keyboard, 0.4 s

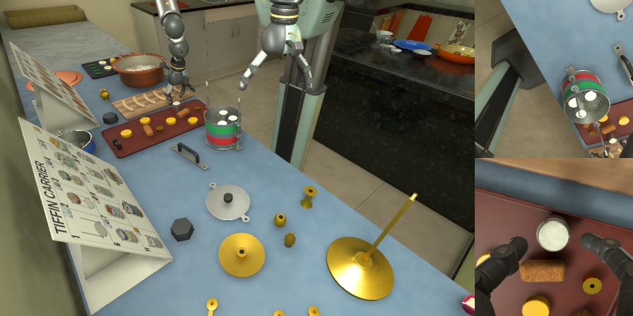R -265 527 993, -22 97 14, 52 0 85, 49, tips 0 -34 145, 23 102 129, 0 32 147, -23 99 132. L 104 275 596, 0 100 1, -98 0 -18, 126, tips 0 85 139, 23 -84 140, 0 -84 140, -23 -84 140. Base. Camera 1456, 1 67 75, 100 -2 0

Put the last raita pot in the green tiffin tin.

R> a1 f30 z3
